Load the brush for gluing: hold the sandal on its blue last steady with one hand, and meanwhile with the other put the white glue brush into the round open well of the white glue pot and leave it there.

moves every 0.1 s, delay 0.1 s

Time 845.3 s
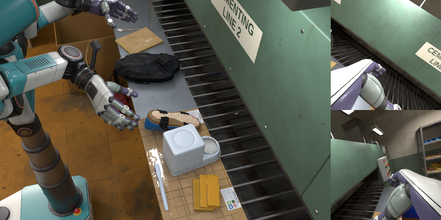C548 R479654396585553501512483402093t515490622i521603619m504605623r487605619l472601598e391612358 L462658506569536437437488423093t515510622i521397619m504395623r487394619l472399598e398683582

hold
Rm500499500
Ri498500500m500485501r500493502l500498501
Ri496500500m500461494r500464501l501481507
Ri495500500m501442477r501441485l504457503
Rm502447465r503438465l509439482
Rm502468470r505459461l509450468
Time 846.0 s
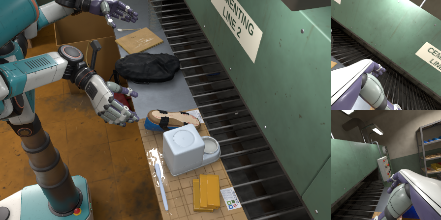C548 R479654396585553501512483402071t515490622i517603619m505549605r488549609l475561603e391612358 L462658506569536437437488423093t515510622i521397619m504395623r487394619l472399598e398683582

Ri499500500m501488483r503483471
Rm501497493l503492483
Rr500499494
R500501499502501500500t500504500i500497501r500499497l501499497
R501503498504502499500t500508500i500494502 L500502499
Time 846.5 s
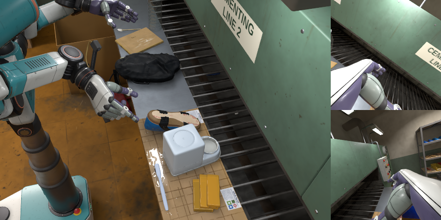C548 R479655396585553501512484402064t515491622i516603619m506537587r491532579l481533572e391612357 L462658506569536437437488423093t515510622i521397619m504395623r487394619l472399598e398683582

R502506497509503498500t500510500i499491503 L501504499500499500500
R503510495514505497500t500511500i499490503 L502506498
R505514493519508496500t500510496i499489497 L503508497501499501500
R506517492523510496500t500512489i500489491 L504509497501498501500
R507520491526512495500t500510487i501489485 L504511497500497501500
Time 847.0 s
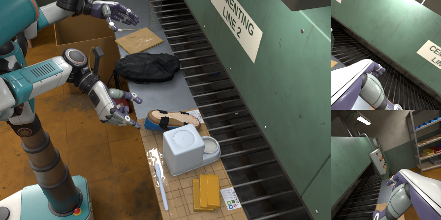C548 R482661393588547506500513401039t515508618i515587619m506537587r491531579l481532571e395618352 L464662505570538439439488422093t515510622i521397619m504395623r487394619l472399598e399685581

R507522490528514494500t501509488i502490486 L504514496500498501500
R507522490529515494500t501508492i502490491 L505516495501498501500
R506523491529516495500t501509495i501490497 L506518495501497502500
R506524491528517495500t501510496 L506520495501496502500
R506524491528517495500t501510498i500495500 L506521494501496502500
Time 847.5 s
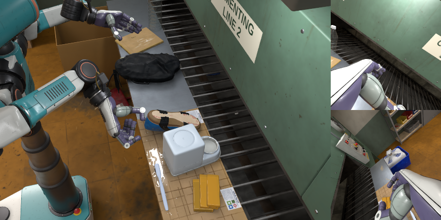C548 R486673388593536501477563425017t517522605i517572606m506537587r491531579l481532571e401633344 L467671503572540443443487419093t515510622i521397619m504395623r487394619l472399598e402690577

R506524492527518496500t501504499i501495499 L505522494502496502500e507508492
R506524492527519496500t500503500 L505522493502497501500e505507494
R506524493526520496500i500497500 L505522494501497501500
R505525493526520497500t500502500i500499500 L504523493501496502500
R505525493525520498500t500500499i500497499r500500499l501500499 L504523492501496502500
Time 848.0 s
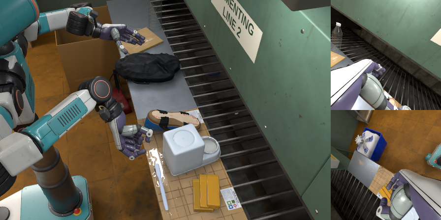C548 R489687383593533484464590477009t517528604i518567605m506537587r491531579l481532571e405649338 L470684500574544449449487415093t515510622i521397619m504395623r487394619l472398598e406695573

R505525493525521498500t501506497i502492496m500498496r500499496l502499497 L504522492502496501500
R505524494525522499500t500500499i500499500m499500500r500500499l501500500 L503522493502497501500
R505525495525522499500t500500501i499503501m500500501 L502523493502497502500e505508491
R505525495524523500500i499505502 L502523492502496502500e506508490
R505525495523523501500 L502523491502496501500e506510489
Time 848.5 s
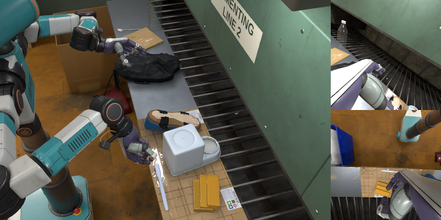C548 R492701379582545464468588536007t517529604i518566605m506536587r491531578l482532570e406664336 L472696496576548456456489411093t515510622i521397619m504395623r487394619l472398598e409701567

R505525495523523501500 L502523492501497501500
R505525496523524501500 L501522492501497502500
R505525497523524502500 L500522491502497502500
R505525497522524503500 L501522491502497501500
R505525497521524503500 L500523491502497501500e504509488
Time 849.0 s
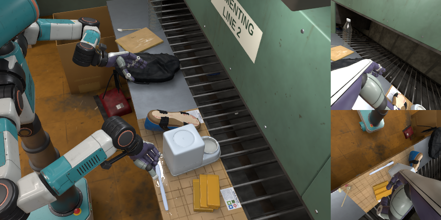C548 R494716377560566455492561579007t517529604i518567605m507536587r491531578l482532570e405676335 L473709491577551462461491408093t515510622i521397619m504395623r487394619l472398598e411708561

R505525497521524504500 L499523491502496501500e503512486
R505526497522524505500 L499522490502497501500e500520483
R505525497521525505500 L499522490502497501500e497526481
R505525498521525506500 L498522490502497501500e495527481
R506524498521525506500 L498521490502497501500e493526480
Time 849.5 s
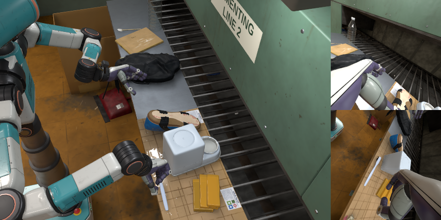C548 R496731376532588464529527592007t517529604i518567605m507536587r491531578l482532570e404689336 L473722486578554469467494406093t515510622i521397619m504395623r487394619l472398598e411719552

R506525498520525506500 L498522489502497501500e492525480
R505526498520525507500 L497522489502497501500e491524480
R505526498520525508500 L497521489502497500500e489523480
R505525497519525508500 L497519490502497500500e488522481
R506525497519525508500 L496517490502498500500e488520482
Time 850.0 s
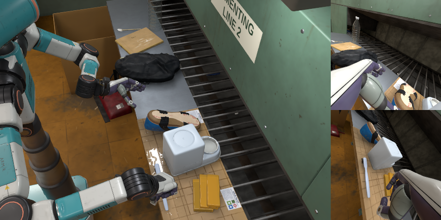C548 R498745375506599492568502573007t517529604i518567605m507536587r491531578l482532570e403703340 L472733480579556476473497404093t515510622i521397619m504395623r487394619l472398598e406732541

R505527498519525509500 L496515491502498501500e488519483
R505526498518524509500 L497513492501498500500e489516484
R505524498517523508500 L497511494501498500500e490512488
R504521498515521507500 L498509495e492510490
R503517498512517506500 L498508496501499500500e493508491
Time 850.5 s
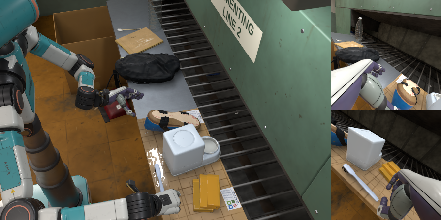C548 R501759375493596526593498536007t517529604i518567605m507536587r491531578l482532570e402714344 L470740476579557480476499403093t515510622i521397619m504395623r487394619l472398598e400740533

R502513499509512505500 L498506496e493508492
R501508499506508503500e499510506 L499503497e493507493
R500504500503504502500e499508505 L499502499500499500500e495505495
R500501500
L500500500500500500500
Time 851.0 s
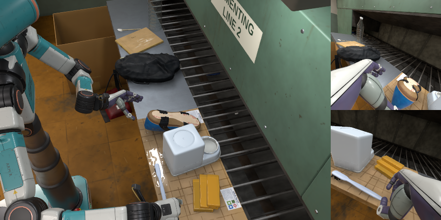C548 R502763375491593537597500523007t517529604i518567605m507536587r491531578l482532570e402718347 L470742475580557481477500403093t515510622i521397619m504395623r487394619l472398598e397743530

hold
hold
hold
R500505502 L505502499e496504495
R501510504500501499500 L512505497e494507489
R502516506 L519508495e498504488
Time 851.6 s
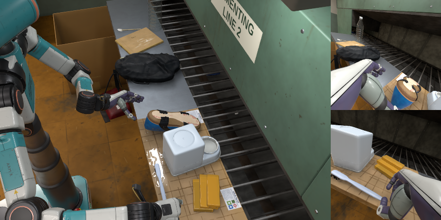C548 R502765376492593536597500523007t517529604i518567605m507536587r491531578l482532570e402720348 L472744475580558481477500403093t515510622i521397619m504395623r487394619l472398598e396744528

R501518506 L523510494e505499490
R501514505 L522511494e507497492
R500510504 L519511495
R500506503 L517511496
R500505502 L516511496
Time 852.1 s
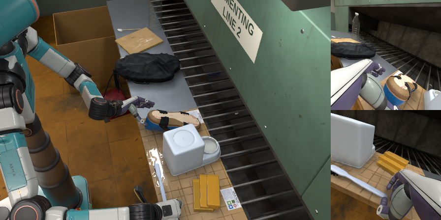C548 R502772379492593536597500523007t517529604i518567605m507536587r491531578l482532570e402723351 L484750472580557481477500403093t515510622i521397619m504395623r487394619l472398598e399743523

R500505502 L515510496
R499505502 L511508497
L506504499
hold
hold
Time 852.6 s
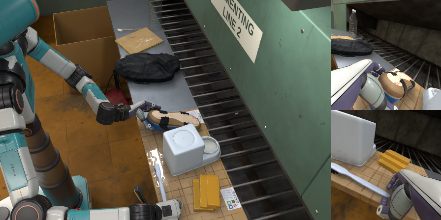C548 R502774379492593536597500523007t517529604i518567605m507536587r491531578l482532570e402724351 L489753471580557481477500403093t515510622i521397619m504395623r487394619l472398598e400743521

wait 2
R500501502 Lt500498500i500501501m500502500r500502500l500501501
R499502503 Lt500495500i500504501m500505500r500505500l500503502
Lt500492500i500508502m500508500r500508500l500506503
Rt500499500 Lt500490500i500510503m500510500r500510500l500508504
Lt500489500i500507502m500511500r500511500l501508504
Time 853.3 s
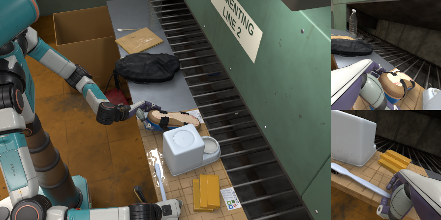C548 R502775380492593536597499522007t517529604i518567605m507536587r491531578l482532570e402724351 L489753471580557481477500403087t515504622i521402621m504401623r488401620l472403601e400743521

Ri499501501 Lt500489500i500506502m500512500r500511500l501507503
Lt500501500i500498500m500511500r500511500l501507503
Lt500496500i500502500m500498500r500501500l500501500
Rt500501501i500499501 Lt500489501i500505501m500496500
Rt500505500i500496500 Lt501483500i500508501m500497500
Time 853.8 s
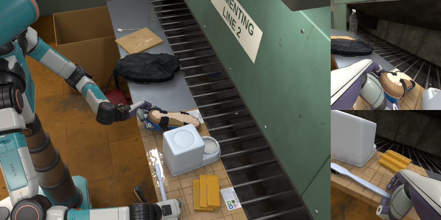C548 R502775380492593536597499522008t517528604i518567605m507536587r491531578l482532570e402724351 L489753471580557481477500403075t515499622i521406622m504412623r488413620l472412604e400743521

hold
Ri501495500 Lt501485499i499511502m500504500r500502500l500502501
Rt500502500i501495499 Lt501483499i499515503m500506500r500503500l500503501
Ri501495499 Lr500506500l500505502
Rt500502500i501495499 Lt502483499i499516502r500504500
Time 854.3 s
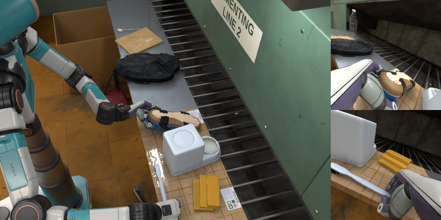C548 R502775380492593536597499522000t518533604i519560604m507536587r491531578l482532570e402724351 L489753471580557481477500403072t514495622i521405622m504412623r488413620l472412605e400743521

Rt500503501i501495499 Lt502482499i499513502
Rt499500500i500499499
Rt500502499i500497498m500500498r500500498l501500499 Li499514502
Rt500503498m500499496r500499496l501500497
Rt500504498i500496498m500498496l501499496
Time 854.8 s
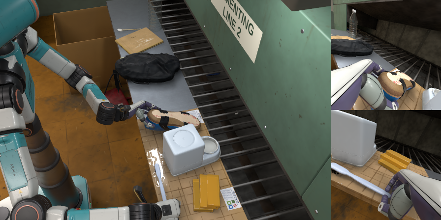C548 R502775380492593536597500523000t518535603i519557603m507536586r491531577l482532570e402724351 L489753471580557481477500403072t514496622i521406622m504413623r488416620l472415606e400743521

Ri501496498m500498496r500499496l501499496
Rm500498496r500499496
Rm500499496r500499496l501500498
hold
R500498500
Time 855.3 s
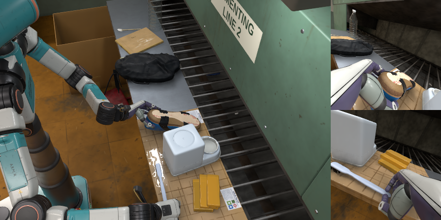C548 R502775380492593536597500522000t518536604i519557603m507534580r492530572l482531564e402724351 L489753471580557481477500403072t514496622i521406622m504413623r488416620l472415606e400743521

R500496500
R500492500m500500499r500500498l501500500
R500489501m500499497r500500497l501500498
R500486501m500499496r500500496l501500497e499508507 Lt503482499i499513502
R500485500e500519515
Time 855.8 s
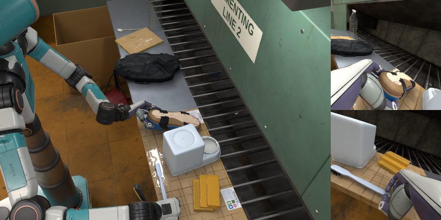C548 R502771380492593536597500523000t518536604i519557603m507533577r492529570l483531563e401724352 L489753471580557481477500403072t514496622i521406622m504413623r488416620l472415606e400743521

R500485500m500500497r500500496e501519516
R500486500l501500499e503514514
R500489500e502508510
R500493500e502504505
hold
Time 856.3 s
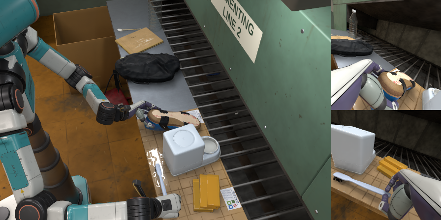C548 R502764380492593536597499522000t518536603i519557604m507533574r492529567l483531560e402731358 L489753471580557481477500403072t515496622i521406622m504413623r488416620l472415606e400743521

hold
hold
R501495500498500500500e502502503
R502491500495499499500e504505507
R503485501491498498500e507505508
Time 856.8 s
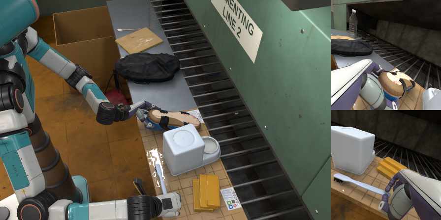C548 R503762380492594533597500523000t518536603i519557604m507533574r492529567l483531560e403732359 L489753471580557481477500403072t515496622i521406622m504413623r488416620l472415606e400743521

R505480502487497497500e509502506 Lt503482498i499514502
R506474503483495496500e511497502
R505470505480493495500e511493499
R503468507477491493500e511495502
R503468509476490492500e511495502
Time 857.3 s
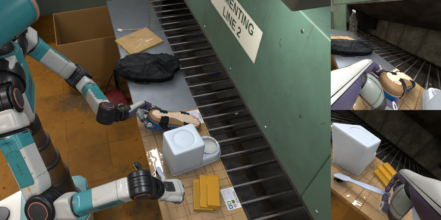C548 R506748381500600500594500534000t518536604i519557604m507533574r492529567l483531560e409731361 L489753471580557481477500403071t515495622i521406622m504413623r488416620l472415606e400743521

R502470512476490492500t500503498i501495498m500500499r500500497l501500499
R501472512477490491500t500502498i500496498m500500498
R499475512478490489500l501500500
R498477513478489488500m500499500r499500499
R497477514478488488500m500500501
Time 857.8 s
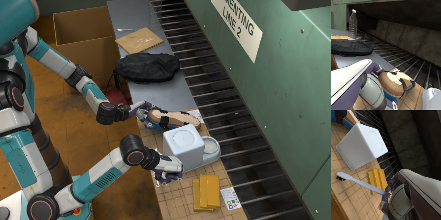C548 R506733386524588460586500551000t518537604i519557604m507533572r492529565l483531558e411726358 L489753471580557481477500403071t515495622i521406622m504413623r488416620l472415606e400743521

R498476515480487488500r499500500l501500502
R499475516481486487500
R500474516482486486500e497489489
R502472516484485485500e497487488
R506470516487482487500
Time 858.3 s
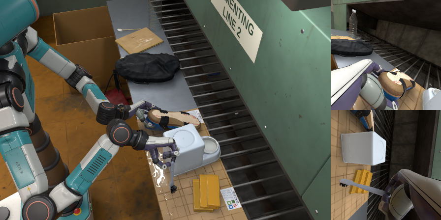C548 R507718394557560444570501572000t518537604i519557604m507533573r492529566l483530559e410721353 L489753471580557481477500403071t515495622i521406622m504413623r488416620l472415606e400743521

R515468516492479492500
R524466516497477497500t499503497i501495497m500500499r500500498l501500500
R534472513500477499500t499504497i501494497m500500498r500500497l501500499
R542480511501478500500i501493496
R546488510502479500500t500505496m500499498l501501499
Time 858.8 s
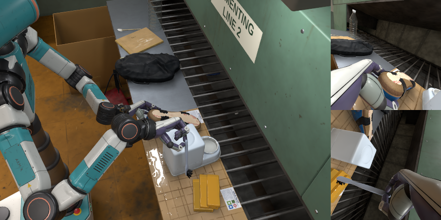C548 R523703403580551468536503593000t518537604i519558604m507533572r492529565l483530558e419710351 L489753471580557481477500403071t515495622i521406622m504413623r488416620l472415606e400743521

R547494511502479500500t500506495i502492495r500500498
R545501516501479500500l501500499
R542505522501478500500m500500499e536494530
R535509531501477500500t500506496
R526511537501478500500
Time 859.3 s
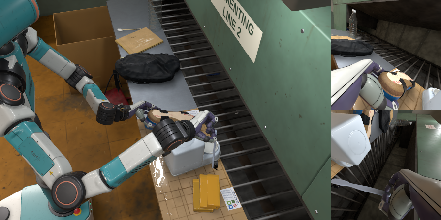C548 R546704415586552502497502600000t518537603i520558604m507532570r493529564l483530557e438706366 L489753471580557481477500403071t515495622i521406622m504413623r488416620l472415606e400743521

R515514543500479500500t500504497i500493496r499500499
R507514545500480499500i500494496
R500514542500484500500t500501498i500496498
R497511536500487500500m500500502l501500502
R496508525500491500500t499501498r500501500
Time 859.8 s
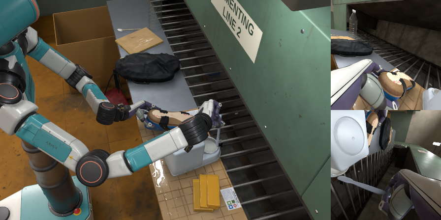C548 R549711438580551530464502593000t518537603i519558604m507532570r492529564l483530557e448707382 L489753471580557481477500403071t515495622i521406622m504413623r488416620l472415606e400743521

R497505516500495500500m500500503r500501501l501501503
R498502508500497500500
hold
Lt501482498i500514502
hold
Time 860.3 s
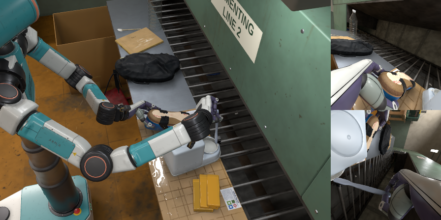C548 R548713443579551535459502591000t518537603i519558604m507532573r492530566l483531559e449707385 L489753471580557481477500403071t515495622i521406622m504413623r488416620l472415606e400743521

hold
hold
R493504498502499499500
R487508496503498498500
R484512495504497496500i501495497
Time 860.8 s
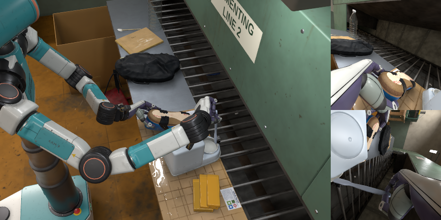C548 R546715442579550537458500591000t518537603i519558604m507532573r492530566l483531559e446710383 L489753471580557481477500403071t515495622i522406622m504413623r488416620l472415606e400743521

R484514496504496495500
R487515496503497496500
R490515496503499496500i501496498
R492516498502499496500
R493516499502499496500m500501501
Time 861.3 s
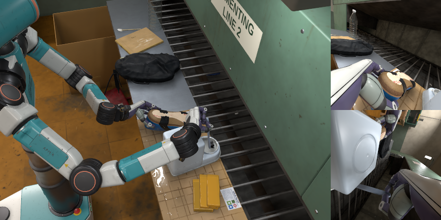C548 R539723440581541543454499589000t518537603i520557604m507532573r492530566l483531559e439718378 L489753471580557481477500403071t515495622i522406622m504413623r488416620l472415606e400743521

R494513498502500496500
R493512498502500495500
R491508497502500494500
R489506496503500494500
R490504496503500494500 Lt503482499i499514502
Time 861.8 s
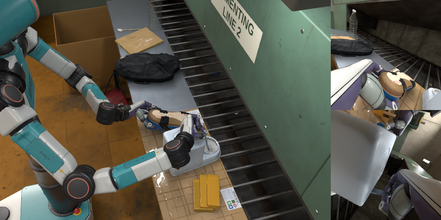C548 R535728438584531544454499589000t518537603i520557604m507533574r492530566l483531559e432725376 L489753471580557481477500403071t515495622i522406622m504413623r488416620l472415606e400743521

R492504497502500495500i500496497
R496502499501500497500t500502498i500495496m500499499r499500498
R499501499t501503498i501494496m500499497l501500500
Rt501502499i501494497r499499497l501500499
Rt501501499i501496498m500500499r500500498l501500500
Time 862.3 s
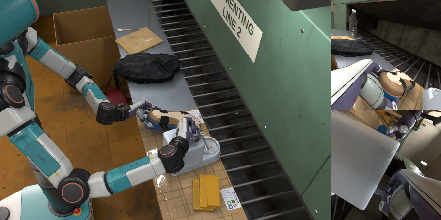C548 R533729437586525545454499589000t518537604i520558604m507532572r492529565l483531558e429727375 L489753471580557481477500403071t515496622i522406622m504413623r488416620l472415606e400743521

Ri500495497
Ri500496497m500500502l501500502
Rr499500500
Rt500501499i501498499m500500501l500500501
Rt499500500i500500501m500500499r500500499l500500499
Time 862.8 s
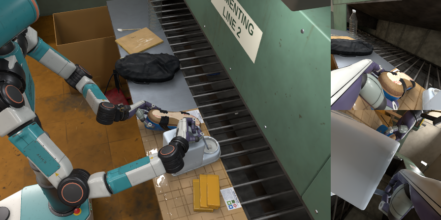C548 R533729437586526545454499589000t518537604i519558604m507532573r492529566l483531558e429727375 L489753471580557481477500403071t515496622i522406622m504413623r488416620l472415606e400743521

R499500500t500499500i500501500r500500499l500500499
Ri500501500
Rt501498500i500502500
Rt500495501i499505501m500500505r500500505l501500505
Rt500492500i499508501m499502510r500499506l500500504
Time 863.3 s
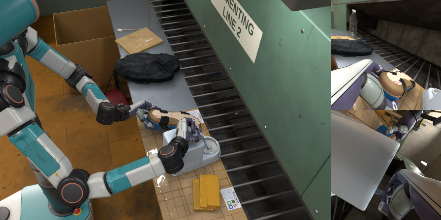C548 R533729437586526545454499589000t518534604i519560604m507532573r492529566l482531558e429728375 L489753471580557481477500403071t515496622i522406622m504413623r488416620l472415606e400743521

Rt499491500i498509501m499502511r499501510l500501509
Rt499494500l500501504
Rm500502506r499502506l500502507
Rm500501503l500501505
Rm500501502r500501502l500501505
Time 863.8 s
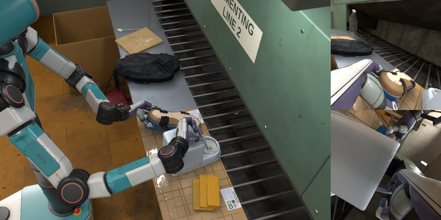C548 R533729437586526545454499589011t517526604i517569605m506535585r491531577l482532568e429728375 L489753471580557481477500403071t515496622i522406622m504413623r488416620l472415606e400743521

Rm500501501l500500502
Rl500500502
R499500500m500501501
R498500499
R495498497
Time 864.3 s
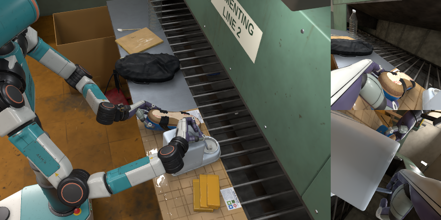C548 R533729437586526545454499589012t517526604i517569605m506536586r491531578l482532570e428728375 L489753471580557481477500403071t515496622i522406622m504413623r488416620l472415606e400743521

R491495496
R485491493t500497500i500503500e488502489
R479487489t499495501i499506500
R475482487
R472476486
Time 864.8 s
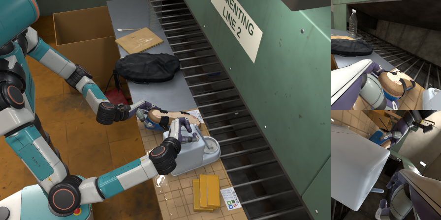C548 R524723432586526545454500589018t516522605i517574606m506536587r491531578l482532570e421727366 L489753471580557481477500403071t515496622i522406622m504413623r488416620l472415606e400743521

R470474486t500499500
R471474486
R477479488
R484485492
R491491496
